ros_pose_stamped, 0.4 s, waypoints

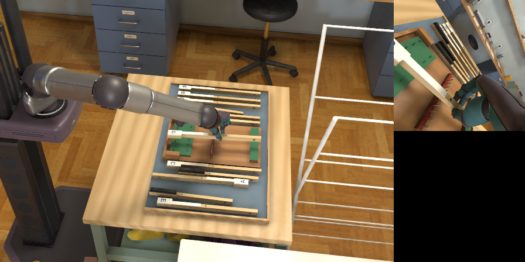R 648 92 91, 32 1 -95, -1 100 0, 8, tips 15 35 125, 24 57 126, 6 58 125, -10 43 56, -22 42 50. Base. Camera 685 -1218 1456, -6 69 -72, 99 11 2
pose: {position: {x: 0.6485, y: 0.0920, z: 0.0907}, orientation: {x: -0.006, y: 0.987, z: 0.003, w: 0.161}}
gripper: {position: 0.0077}
thumb: {thumb_x: 0.0149, thumb_y: 0.0349, thumb_z: 0.1246}
index: {index_x: 0.0243, index_y: 0.0573, index_z: 0.1260}
middle: {middle_x: 0.0058, middle_y: 0.0578, middle_z: 0.1253}
ring: {ring_x: -0.0102, ring_y: 0.0432, ring_z: 0.0559}
little: {little_x: -0.0220, little_y: 0.0420, little_z: 0.0505}
base: {forward: 0.0000, left: 0.0000, turn_left: 0.000}

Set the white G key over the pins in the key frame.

pose: {position: {x: 0.6485, y: 0.0925, z: 0.0818}, orientation: {x: 0.001, y: 0.986, z: -0.001, w: 0.166}}
gripper: {position: 0.0000}
thumb: {thumb_x: 0.0162, thumb_y: 0.0491, thumb_z: 0.1203}
index: {index_x: 0.0227, index_y: 0.0492, index_z: 0.1230}
middle: {middle_x: 0.0058, middle_y: 0.0518, middle_z: 0.1233}
ring: {ring_x: -0.0104, ring_y: 0.0435, ring_z: 0.0559}
little: {little_x: -0.0214, little_y: 0.0416, little_z: 0.0507}
